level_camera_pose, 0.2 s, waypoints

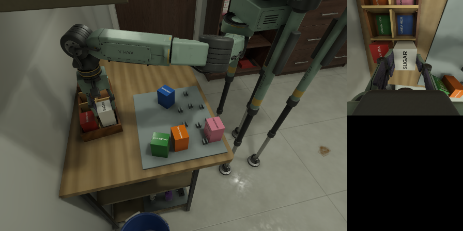R -248 494 474, 0 100 0, 94 0 35, 49. Base. Camera 1410, 0 75 66, 100 -1 0
R438623369500600500594500535049 B500500500

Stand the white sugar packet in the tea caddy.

R438629369500600500594501535048
